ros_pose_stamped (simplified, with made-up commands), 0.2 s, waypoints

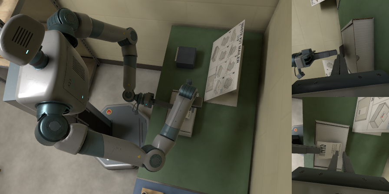R 600 -47 137, 3 -1 -100, 96 -27 3, 18. L 506 -19 124, 94 -28 -20, -20 6 -98, 0. Camera 573 -472 1483, -15 36 -92, 98 -3 -17
right_pose: {position: {x: 0.5996, y: -0.0475, z: 0.1372}, orientation: {x: 0.798, y: 0.603, z: 0.009, w: 0.011}}
right_gripper: {position: 0.0178}
left_pose: {position: {x: 0.5059, y: -0.0190, z: 0.1241}, orientation: {x: -0.465, y: 0.621, z: -0.506, w: 0.377}}
left_gripper: {position: 0.0000}

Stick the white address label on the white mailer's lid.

right_pose: {position: {x: 0.5807, y: -0.0414, z: 0.1064}, orientation: {x: 0.798, y: 0.602, z: 0.010, w: 0.012}}
left_pose: {position: {x: 0.4995, y: -0.0170, z: 0.1052}, orientation: {x: -0.469, y: 0.619, z: -0.503, w: 0.378}}
